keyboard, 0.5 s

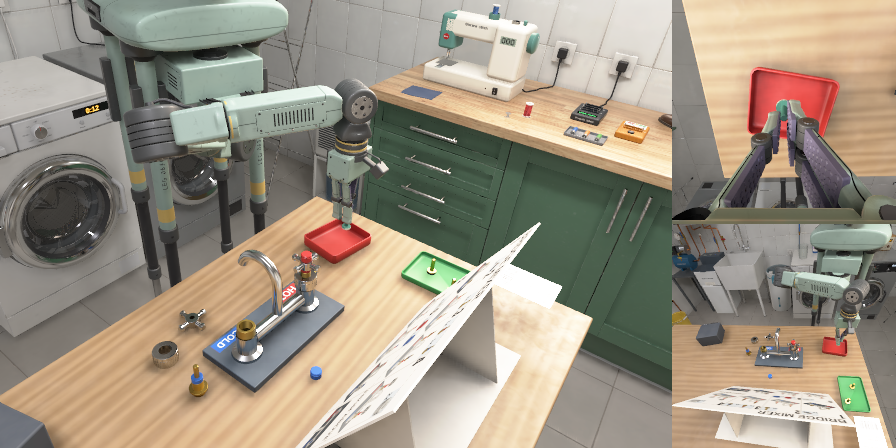R 54 597 924, -1 100 -1, -59 -2 -80, 7. Base. Camera 681, 3 56 83, 100 -6 0

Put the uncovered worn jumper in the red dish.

> d2 f4 w5 x6
